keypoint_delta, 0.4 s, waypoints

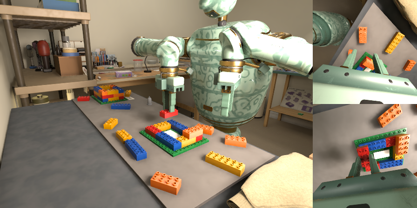R 47 227 670, 1 100 0, 58 -1 -81, 24. L 221 195 559, 0 100 -1, -51 0 -86, 48. Base. Camera 323, 0 30 95, 100 0 0

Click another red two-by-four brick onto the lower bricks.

R500512500513499479485499519 L500500500 B500500500
